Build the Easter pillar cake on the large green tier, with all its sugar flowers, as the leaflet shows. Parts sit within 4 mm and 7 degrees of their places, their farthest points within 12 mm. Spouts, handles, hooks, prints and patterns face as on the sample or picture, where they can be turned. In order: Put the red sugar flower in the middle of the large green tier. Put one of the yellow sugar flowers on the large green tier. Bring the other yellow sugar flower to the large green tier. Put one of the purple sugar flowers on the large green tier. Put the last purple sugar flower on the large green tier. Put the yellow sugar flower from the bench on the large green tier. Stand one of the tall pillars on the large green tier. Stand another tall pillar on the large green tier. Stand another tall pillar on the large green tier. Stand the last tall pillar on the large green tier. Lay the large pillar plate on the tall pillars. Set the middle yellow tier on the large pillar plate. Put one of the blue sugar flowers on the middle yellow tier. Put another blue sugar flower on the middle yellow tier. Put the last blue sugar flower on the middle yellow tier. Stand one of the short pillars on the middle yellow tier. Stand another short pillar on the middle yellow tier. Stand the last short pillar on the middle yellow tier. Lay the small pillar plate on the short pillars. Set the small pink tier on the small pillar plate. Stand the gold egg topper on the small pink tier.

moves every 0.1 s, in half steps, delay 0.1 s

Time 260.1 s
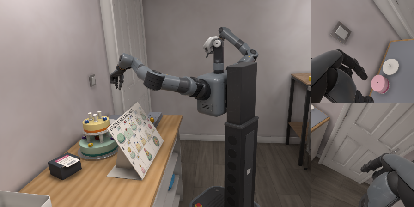C517 R628560784500600500409500541071t517487622i529604624m506543575r487540566e680558707 L430584646485599496565507424019t517478624i526429625m506457575r487460567e492559550

R494498499 L498500494
hold
hold
R502500499
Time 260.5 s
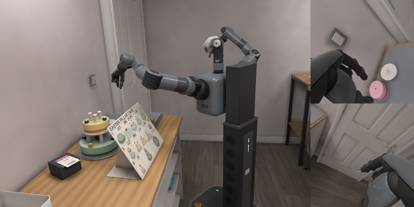C517 R632559783500600500410500543071t517487622i529604624m506543575r487540566e682558706 L430584650485599497563507422019t517478624i526429625m506457575r487460567e491559553

hold
hold
hold
hold
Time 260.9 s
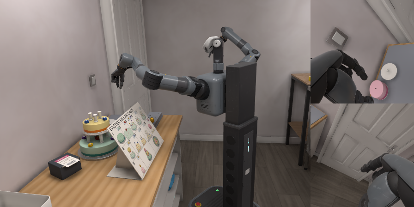C517 R632559784500600500410500543071t517487622i529604624m506543575r487540566e682558706 L430584649485599497563507423019t517478624i526429625m506457575r487460567e491559553

E507498
E530490
E562479
E591469
